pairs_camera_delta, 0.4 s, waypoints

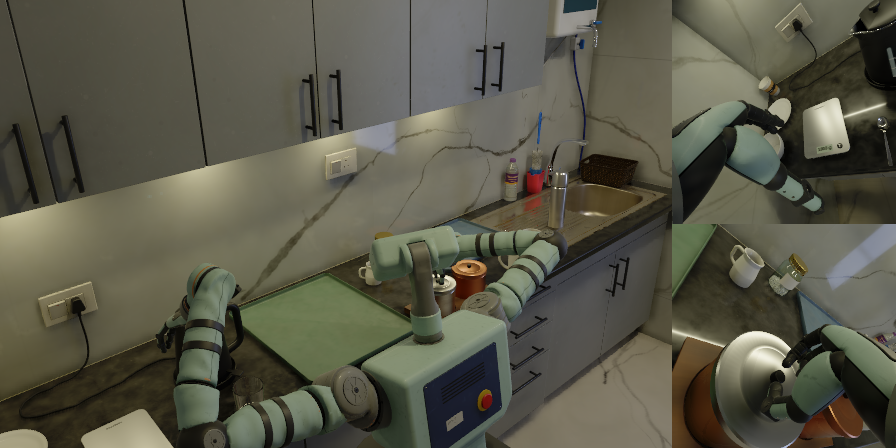R 336 187 1930, 4 90 44, -14 -43 89, 13, tips 14 21 90, 15 56 92, 6 37 54. L -315 265 1232, 5 92 39, 93 10 -35, 81, tips 13 10 103, 18 -89 104, 3 -90 105. Base. Camera 1060, -5 -92 -39

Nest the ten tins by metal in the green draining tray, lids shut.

R: position x=-1 y=-24 z=-10 rotation rx=+0.0 ry=+0.0 rz=-0.1 grip=+4 thumb thumb_x=+0 thumb_y=-3 thumb_z=+0 index index_x=-1 index_y=+5 index_z=-1 middle middle_x=+0 middle_y=+0 middle_z=+7 | L: position x=+0 y=+0 z=+0 | base forward=+0 left=+0 turn_left=+0.0
